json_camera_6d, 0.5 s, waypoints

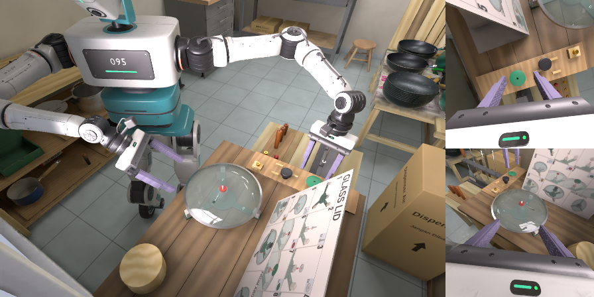R -150 77 755, 76 51 40, -9 70 -70, 110. L 315 77 813, -13 79 60, -76 -47 45, 76. Base. Camera 716, 0 -71 -71
{"right": {"position": [-0.150, 0.077, 0.755], "rotation": [0.640, -0.498, -0.585, -0.095, 0.705, -0.703], "gripper": 0.110}, "left": {"position": [0.315, 0.077, 0.813], "rotation": [-0.632, 0.402, -0.662, -0.764, -0.467, 0.446], "gripper": 0.076}, "base": [0.000, 0.000, 0.000]}

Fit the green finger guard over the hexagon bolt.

{"right": {"position": [-0.150, 0.078, 0.755], "rotation": [0.640, -0.498, -0.586, -0.095, 0.705, -0.703], "gripper": 0.110}, "left": {"position": [0.329, 0.091, 0.831], "rotation": [-0.636, 0.408, -0.656, -0.763, -0.464, 0.451], "gripper": 0.076}, "base": [0.000, 0.000, 0.000]}
